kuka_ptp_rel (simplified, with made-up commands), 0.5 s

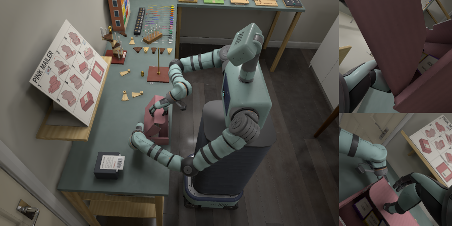R joints 70 21 -58 118 76 -133 123, 425 45 1049, 15 1 -99, 97 21 15, 43, tips 13 12 104, 18 68 105, 3 68 105. L joints 44 24 -28 71 110 -76 -43, 524 45 890, 4 -34 -94, -10 93 -35, 2, tips 13 -32 105, 18 -47 106, 3 -46 105. Torso joints 296. Base. Camera 364 836 2042, 0 -63 -78, -100 -3 2

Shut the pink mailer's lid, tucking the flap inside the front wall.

R: PTP_REL {A1 -7.24, A2 -1.85, A3 -19.36, A4 8.38, A5 -29.12, A6 -6.57, A7 10.86}
R: GRIP(45.1)
R: SET_thumb({thumb_x 0.4, thumb_y -1.1, thumb_z 0.8})
L: PTP_REL {A1 -0.15, A2 0.07, A3 -0.04, A4 0.31, A5 -0.08, A6 0.05, A7 0.17}
L: GRIP(1.7)
